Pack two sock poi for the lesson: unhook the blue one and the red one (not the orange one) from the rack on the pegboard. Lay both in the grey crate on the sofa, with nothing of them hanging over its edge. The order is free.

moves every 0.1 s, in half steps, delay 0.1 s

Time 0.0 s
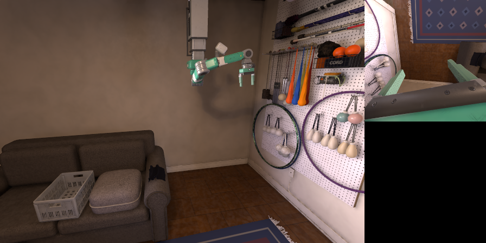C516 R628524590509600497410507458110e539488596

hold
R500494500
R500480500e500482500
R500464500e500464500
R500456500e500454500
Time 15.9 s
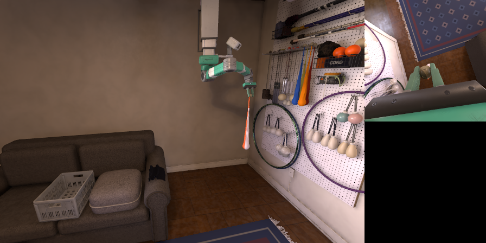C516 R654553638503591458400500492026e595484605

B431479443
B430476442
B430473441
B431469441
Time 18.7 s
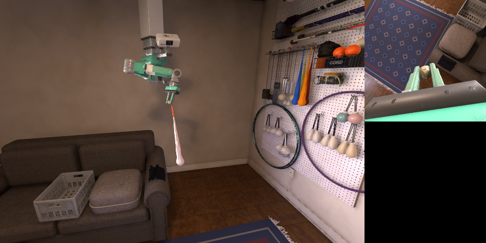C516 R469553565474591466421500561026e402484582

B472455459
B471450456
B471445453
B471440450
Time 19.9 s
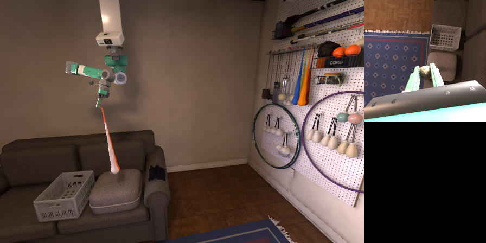C516 R340553544462591481454500589026e290484588

B493432448
B495435451
B498439454
B501443457
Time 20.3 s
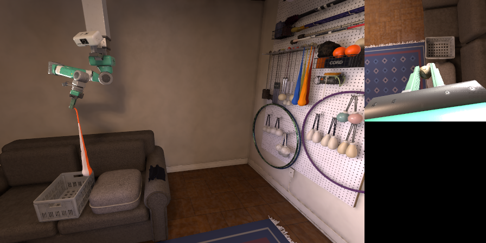C516 R296553541460591487468500595026e252484594

B503449460
B503454464
B504459468
B505465472
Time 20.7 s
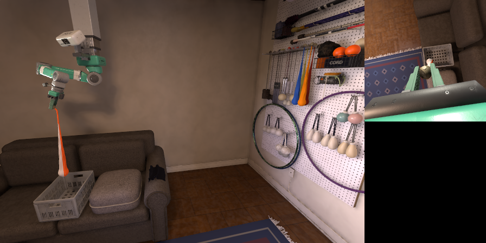C516 R264553541459591491479500598026e225484598

B505471476
B504478481
B503484487
B502490492
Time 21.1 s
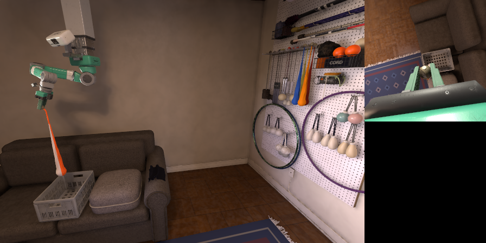C516 R246553541458591494486500599026e209484602

hold
hold
hold
hold
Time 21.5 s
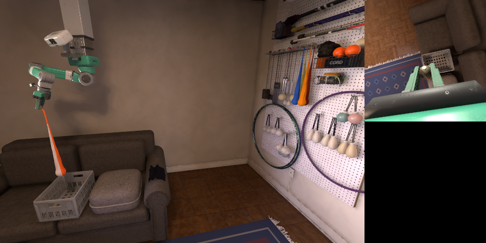C516 R244553541458591494487500599026e206484602

hold
hold
R500504500
R500514500e500514500
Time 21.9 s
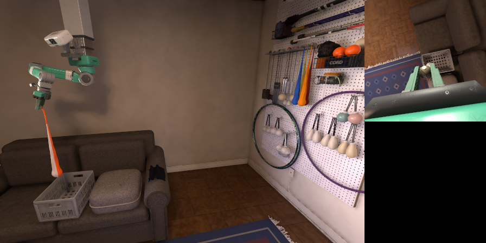C516 R244553541458591494487500599026e206484602

R500526500e500528500
R500538500e500540500
R500548500e499546498
R500548500e499544498
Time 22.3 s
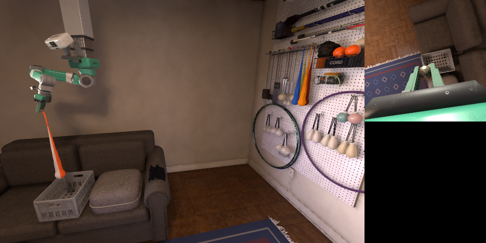C516 R244559541458591494487500599026e206489602

R500538500e500538500
R500536500e501536502
R500540500e501540502
R500546500e500546500
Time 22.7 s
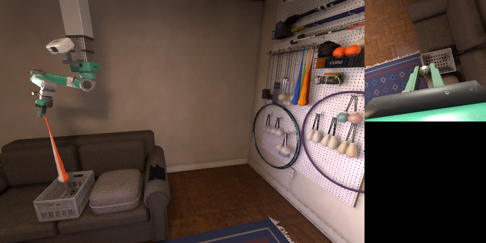C516 R244568541458591494487500599026e206497602

R499542498e500544500
R500542500e500544500
R500540500e500542500
R500538500e500540500
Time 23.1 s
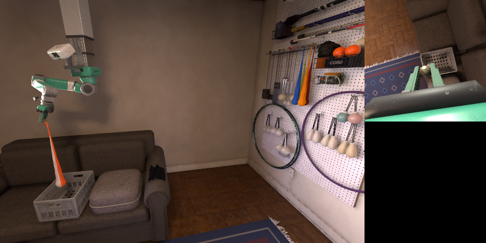C516 R244578541458591494487500599026e206507602

R500538500e500538500
R500538500e500538500
R500536500e500538500
R500534500e500536500
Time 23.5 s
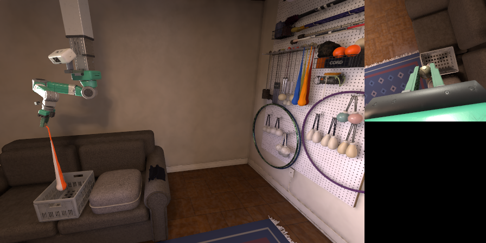C516 R244586541458591494487500599026e206515602

R500534500e500534500
R500532500e500532500
R502528499e501530502
R500520500e501528504
